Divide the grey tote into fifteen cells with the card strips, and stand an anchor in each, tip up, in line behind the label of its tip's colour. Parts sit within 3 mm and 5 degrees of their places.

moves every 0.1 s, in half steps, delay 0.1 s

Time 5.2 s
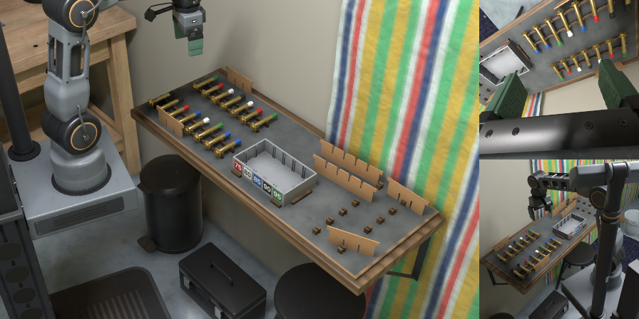C541 R472722632501600500458500591094e412663573

hold
B499500497
B497500489
B493500477
B490500466
R500500498 B487501455
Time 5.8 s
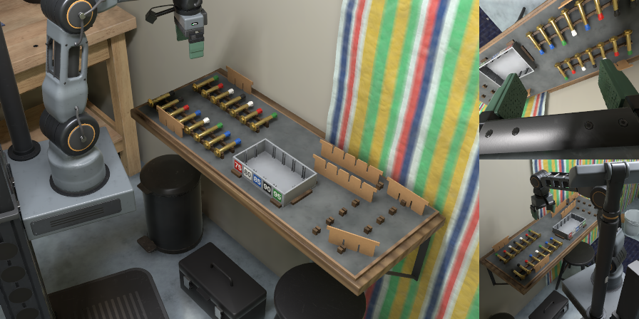C541 R474722626501600500463500593094e410664570

B485501447
B482501440
B480501434
R500498498 B479501428
B478502424
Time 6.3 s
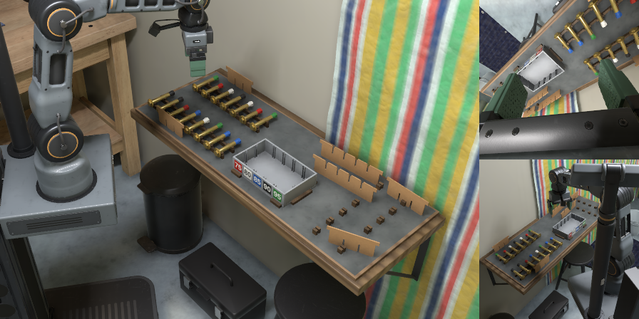C541 R478722604501600500483500599094e405664564

B477502421
B476502421
B477502424
B478502426
B479502429
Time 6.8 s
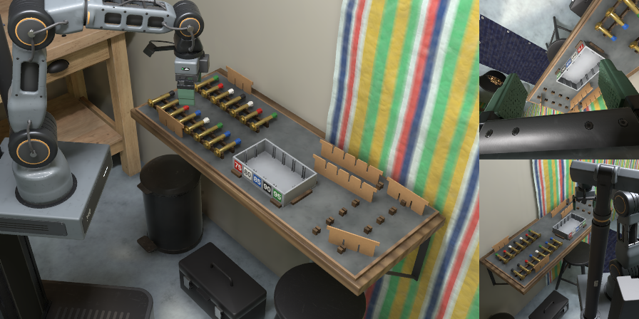C541 R475721568501600500515500599094e392664553

B480501436
B483501445
R500500502 B486501451
B488501459
B491501470
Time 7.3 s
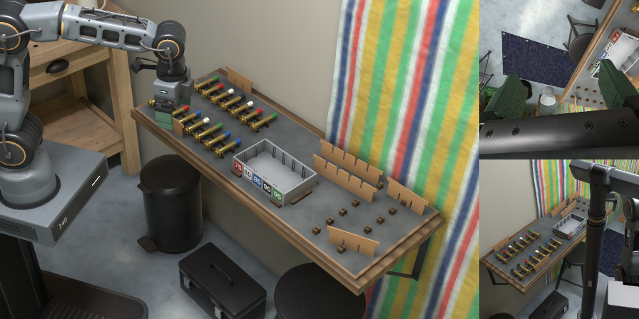C541 R468721549501600500534500594094e384663550

R500500502 B494501481
B498500492
R502502502 B506500493
B517500483
R505502497 B529500467
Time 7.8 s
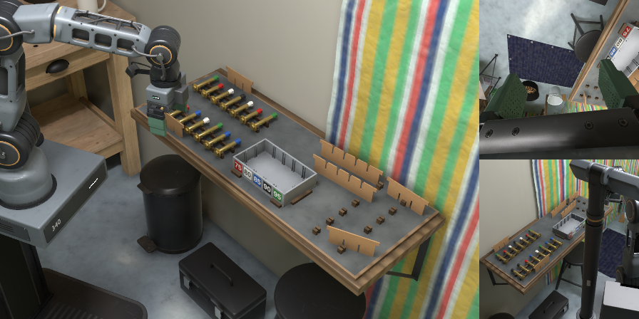C541 R466721543501600500539500592094e382663549

B540498452
B550497441
R503500496 B557497436
B562496433
R500500498 B564496429
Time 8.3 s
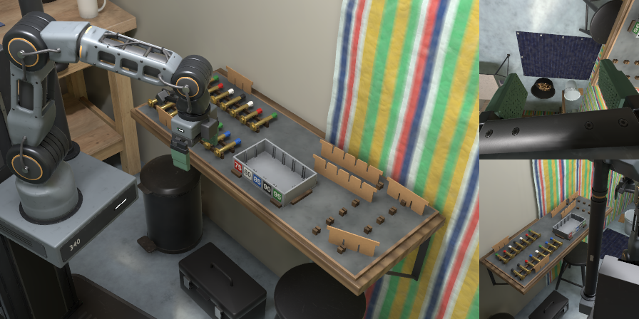C541 R485722510501600500556500583094e401664534

R498500498 B562496431
B558496436
B553496442
B545497453
B534498467
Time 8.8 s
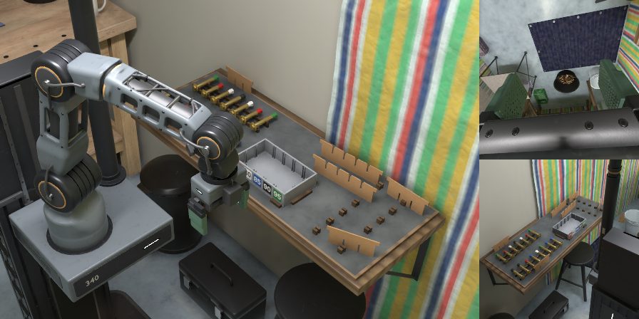C541 R498722460500600500576500565094e425664502

R497498506 B523499479
B510499492
R499498506 B502499502
B501499509
B503499516
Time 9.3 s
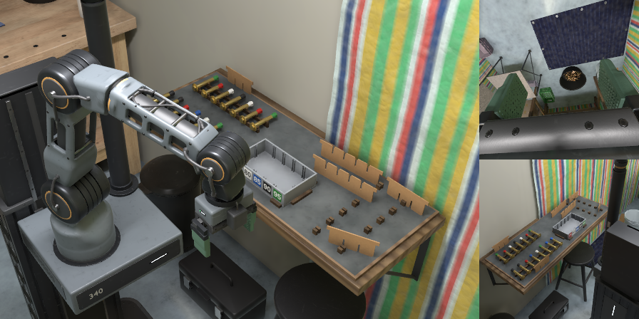C541 R500721454501600499577500563094e428663497

B505499523
B506499530
B507499536
R502500500 B509500542
B511500548
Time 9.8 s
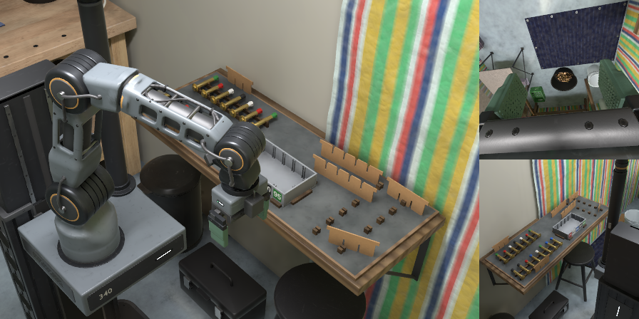C541 R508722460501600500571500571094e432663497

B512500554
B512500559
B513500565
B515500570
B516500575
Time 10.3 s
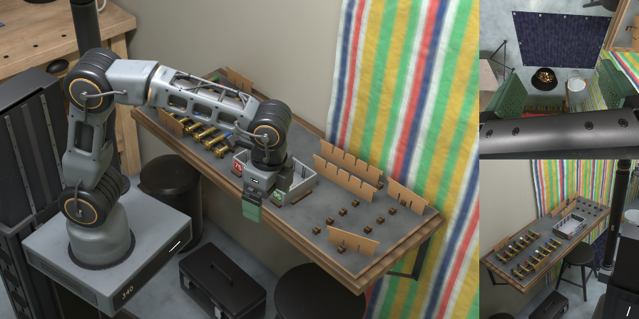C541 R523722481501600500552500585094e441664498

B517501580
R500500502 B517501583
R500500502 B518501585
B518501586
B519501589
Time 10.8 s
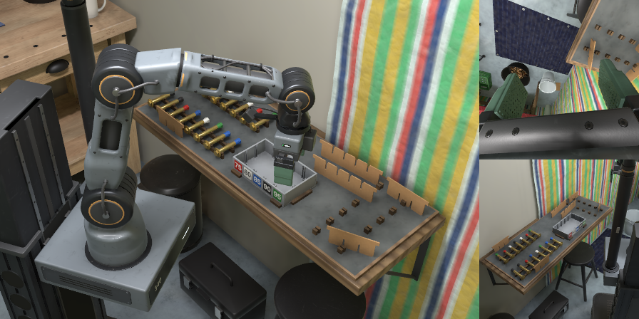C541 R535722510501600500525500597094e452664503

B519501590
B519501591
B519502591
B519502589
B519502587
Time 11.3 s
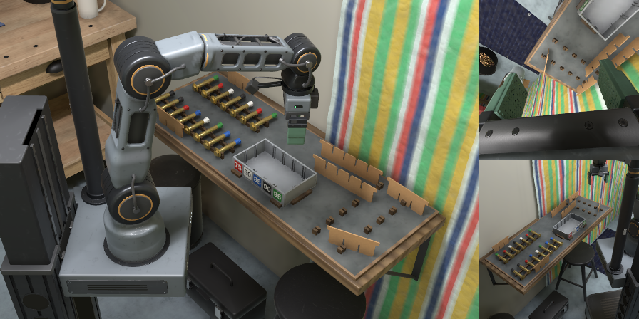C541 R538722544501600500493500600094e461664511

B518502585
B517502581
B517501578
B516501574
B515501571
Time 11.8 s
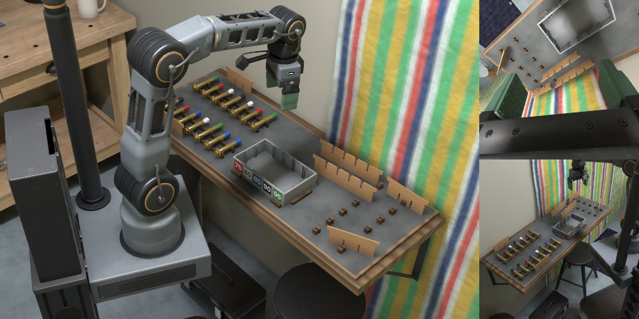C541 R531722575501600500464500593094e467664521

B515501566
B514501561
B512501555
B511501550
B509501543
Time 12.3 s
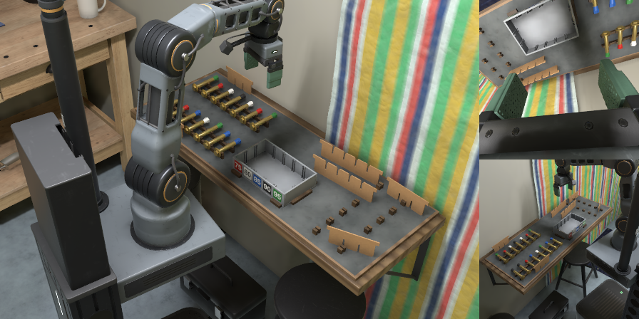C541 R519722596501600500445500583094e469664529

R502500498 B508501536
B507501530
B506501524
B504501518
R502500500 B502501510
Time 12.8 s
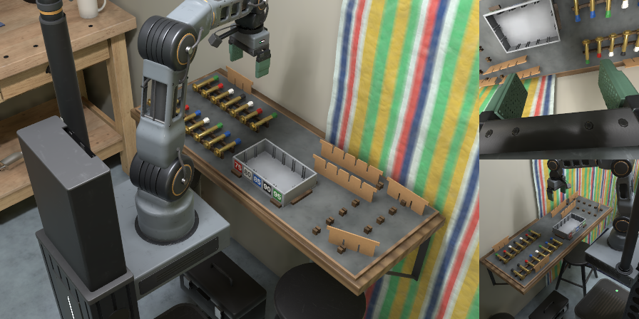C541 R512722606500600501436500577094e470663533

hold
hold
hold
hold
R523518496500512500500 B500500500
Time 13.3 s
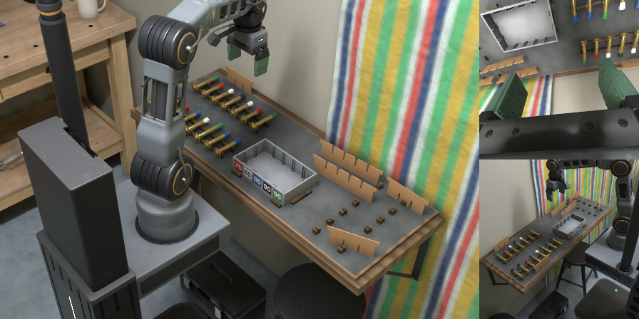C541 R512722606500600501435500576094e470664534

R546536492500526500500
R561546490500532500500
R563548488500534500493
R565552487500536500500
R565552489500536500483
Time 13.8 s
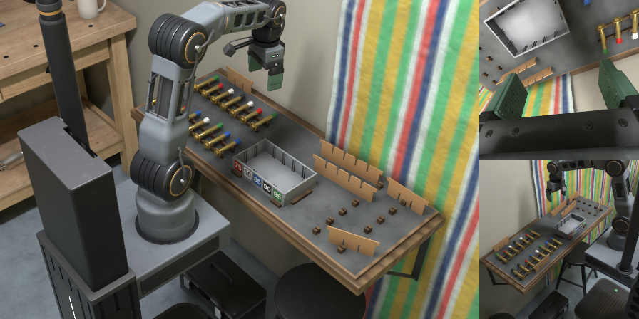C541 R526732604500600500457500590094e475665538

R565550489500536500500
R565550489500536498473
R565550489500536498500
R565550487500536500481
R567552487500536500500
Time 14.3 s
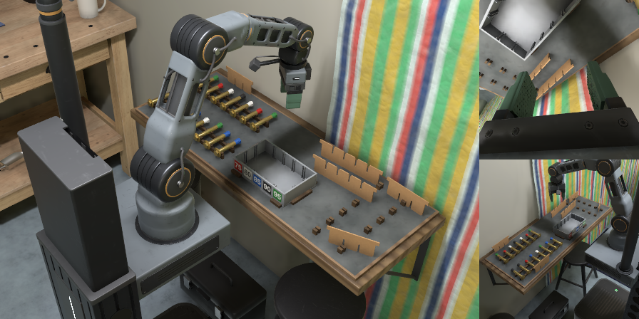C541 R544746601500600500490500600063e485669544

R565552489500536500488
R563550488500534498500
R565550489500534498488
R565550489500536500500
R565550489500536500492
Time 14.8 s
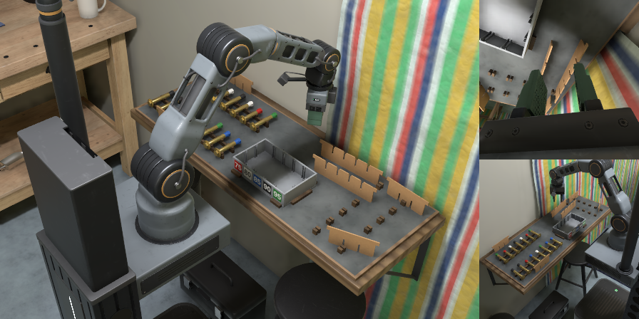C541 R563761597500600501527499596036e502679550

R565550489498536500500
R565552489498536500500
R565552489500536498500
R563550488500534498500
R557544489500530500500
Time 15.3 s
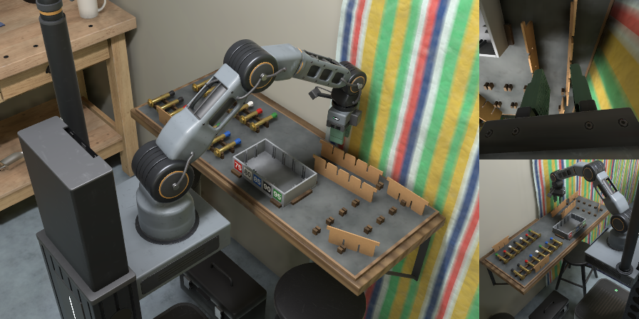C541 R581775594500600500558500582030e515692554

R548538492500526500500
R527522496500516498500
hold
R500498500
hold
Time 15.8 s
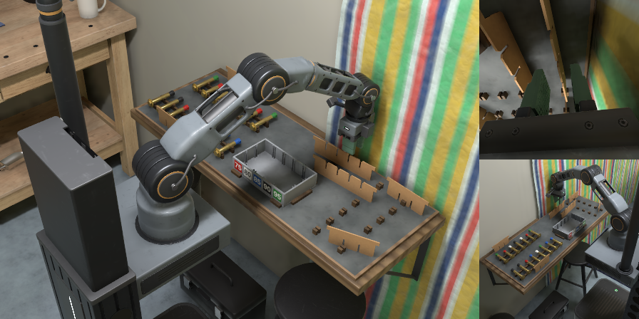C541 R588780593500600500568500573030e520699554

hold
R481494517
R462492534
R455498541
R461504538
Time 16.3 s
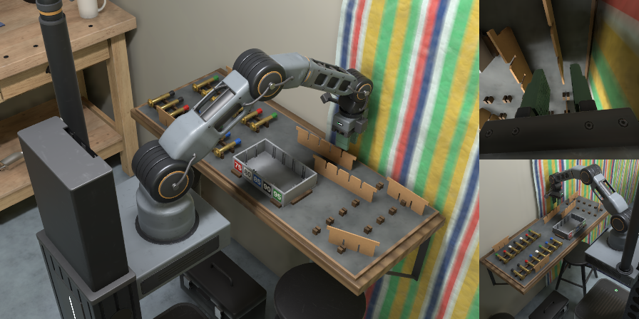C541 R583779598501600500568500574030e518697556

R478504525
hold
hold
R500500498
R498500502
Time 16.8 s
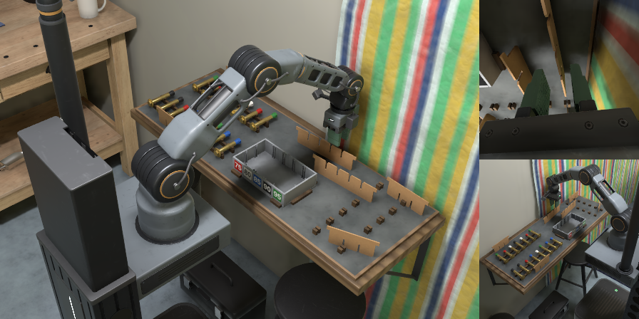C541 R579780602500600500568500574030e515696558

R486496514
R473494526
R466498531
R469506527
R483506515
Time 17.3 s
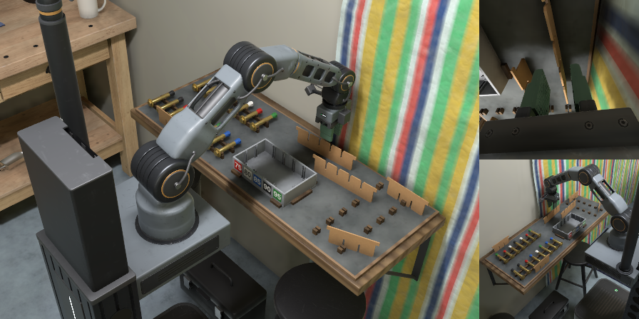C541 R573780607500600500568500574030e513694560

R495502505
hold
hold
R500520500502500500496
R500540498
R500548498
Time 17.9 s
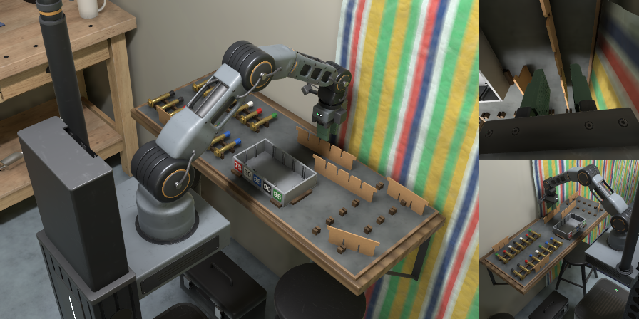C541 R571783608500600501568499574030e513696562

R500542500
R500524500
R500508500
hold
R498500500500500500474
hold
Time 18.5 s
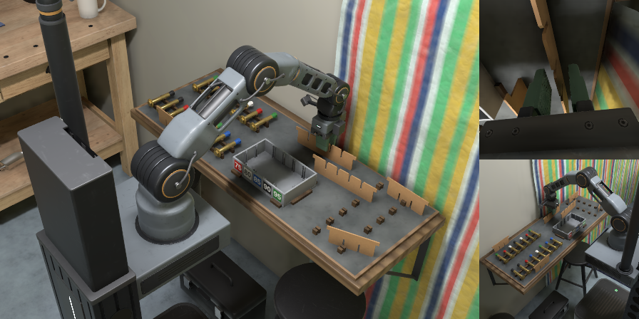C541 R571791608500600501568499574026e514699563

hold
hold
hold
hold
hold
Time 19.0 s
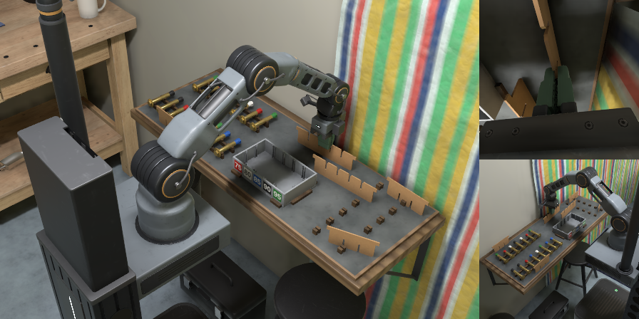C541 R571791608500600501568499574002e514698563

hold
R502460500
R496422497
R474412484500502500500
R448430469
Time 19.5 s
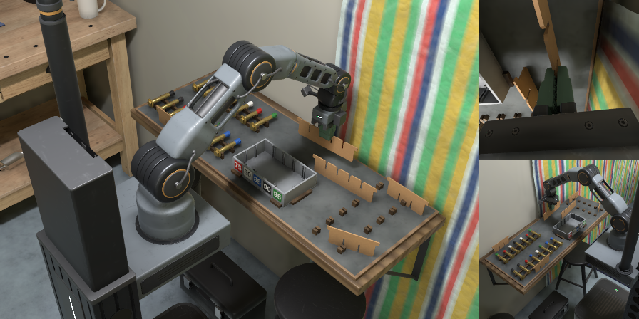C541 R570780608500600501568499573002e512694561

R428454456498506500500
R412480447498510500500
R406498444500510502500
R408504444500508502500
R416504447500508502500
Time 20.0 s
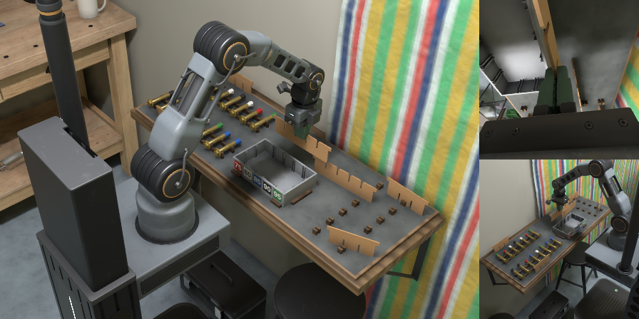C541 R549772595501600501573499569002e497676550

R426504455500506502500
R458502475
R487502492
hold
hold
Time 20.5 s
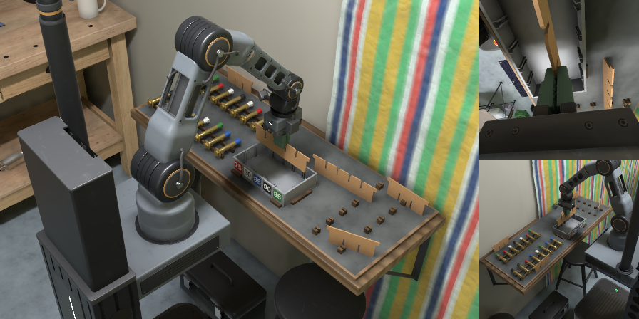C541 R537773587500600501575500566002e488670544

R498516498
R498534498
R500540498
R502538500
R500544500
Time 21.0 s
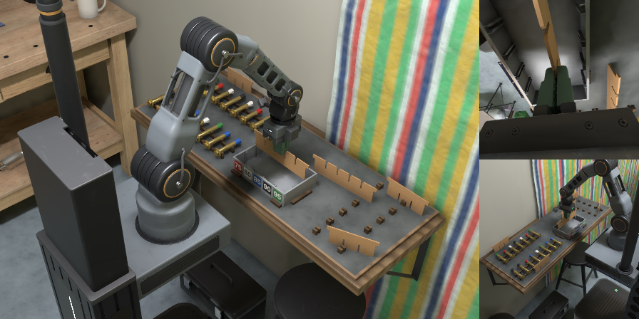C541 R536781587500600501575500566002e491672547

R500550500
R500540500
R500524500
R500510500
hold
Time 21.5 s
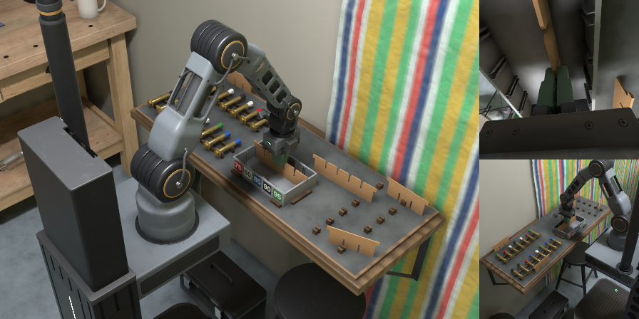C541 R536789587500600501575500566002e496676550

hold
hold
hold
hold
hold
R500500500500500500511
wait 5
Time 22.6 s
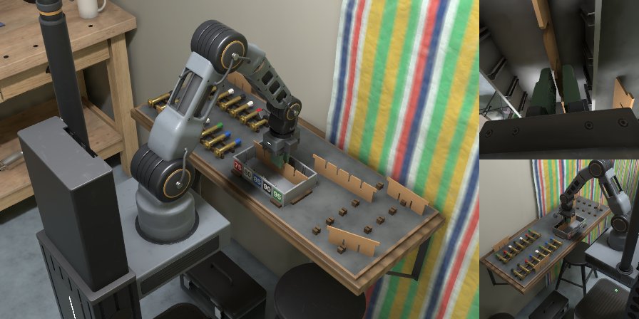C541 R536789587500600501575500566013e496676550

R504486499
R511454498
R530438493
R563452484500498500503
R591478477500494500510
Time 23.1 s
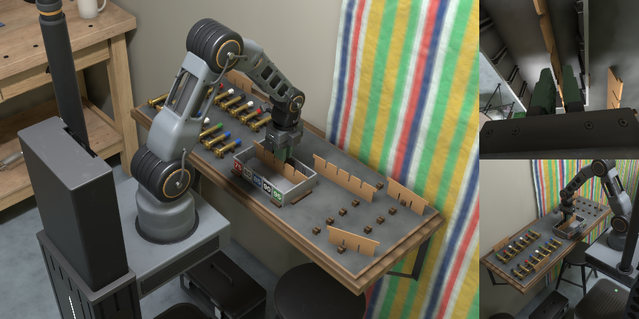C541 R541780585500600501575499567013e494673546

R604496473500494500500
R604504473500494500517
R604508473500494500500
R602508474498494500500
R589508476498494498500
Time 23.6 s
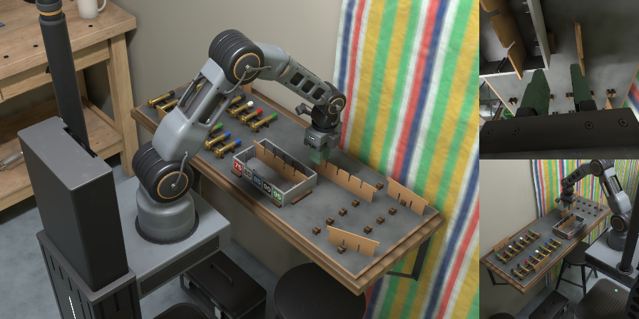C541 R566779579500600501571500570030e507680546

R566506483
R534502490500498498500
R509500497
hold
R500502502500500500500
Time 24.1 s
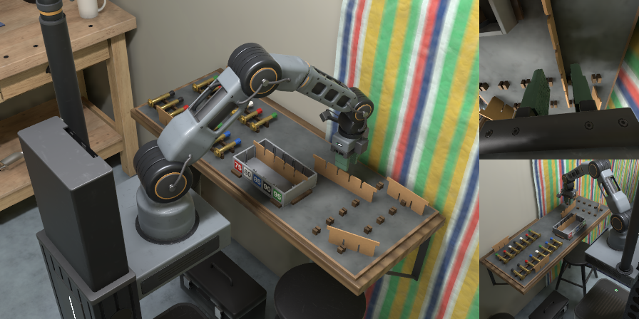C541 R581780575500600500569499573030e515687545

hold
R500508500500500500496
R500526500
R500544500
R500548500
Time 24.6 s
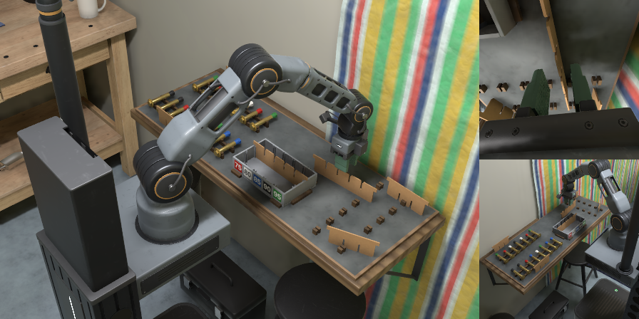C541 R581783575500600500569499573030e516688546

R498538500
R500518500
hold
hold
R500500500500500500474
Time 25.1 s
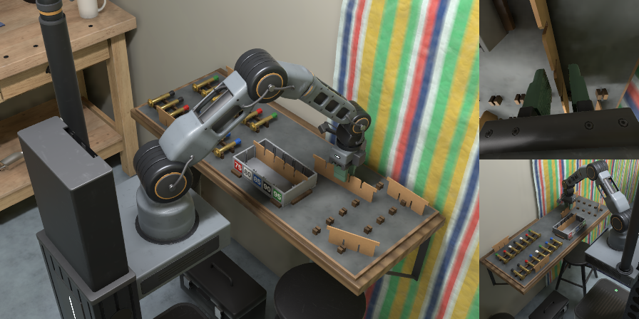C541 R581791575500600500569500573026e519692547

hold
hold
hold
hold
hold
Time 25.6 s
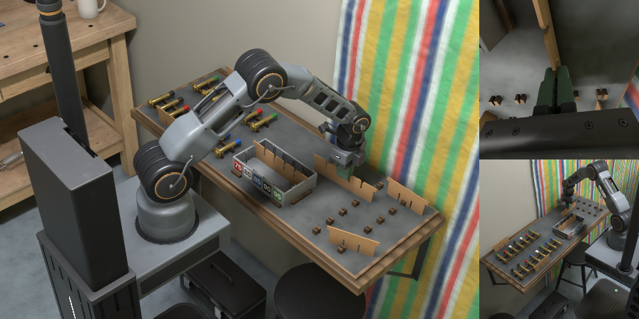C541 R581791575500600500569500573002e519692547

hold
hold
R500460500
R496424501
R471414503
R444426505500502500500
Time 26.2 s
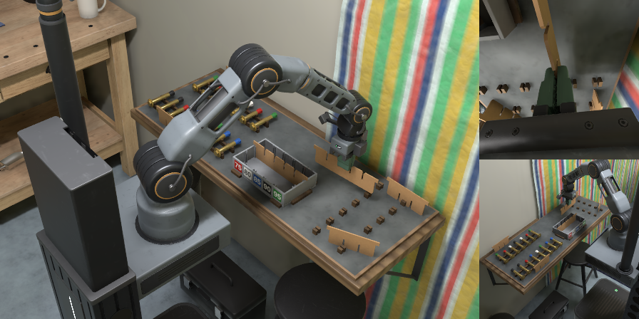C541 R580780575501600501569499573002e515688546

R417452508500504500500
R399480509500506500500
R393498510500506502500
R393502510500506502500
R391504510500506502500
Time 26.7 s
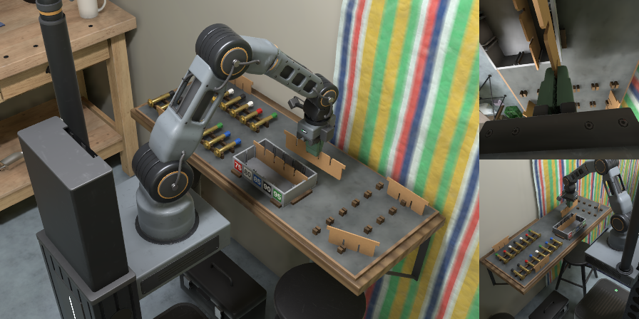C541 R552772578501600501572499569002e495672542

R393504510500506502500
R401504510500504500500
R418502506500504500500
R453502504
R486502502
